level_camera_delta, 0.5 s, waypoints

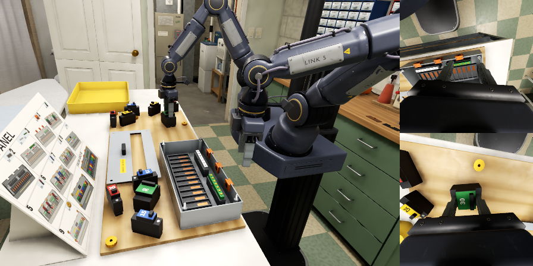R -122 458 1098, 0 100 0, 48 0 -88, 43. L 139 348 568, 0 100 0, 1 0 -100, 60. Base. Camera 532, 3 45 89, 100 -6 0

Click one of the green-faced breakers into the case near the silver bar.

R500487500500500500490 L500500500 B500500500
